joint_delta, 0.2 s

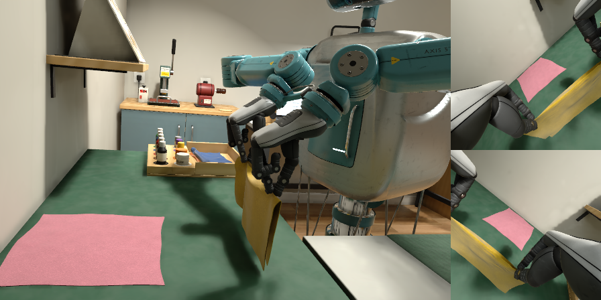R joints 88 -6 -88 93 43 -100 108, 462 108 952, 2 10 -100, 98 -22 0, 0, tips 16 31 125, 18 45 123, 6 45 62. L joints 110 70 -112 116 65 -48 44, 505 296 952, -1 -4 -100, -97 22 0, 0, tips 15 -31 125, 18 -43 123, 6 -45 63. Torso joints 288. Base. Camera 790 755 1131, -39 -89 -22, -92 38 9

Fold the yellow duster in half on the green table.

Rt501522493i503484492m500499500 Lt502478493i503515493m500500501 B500500500
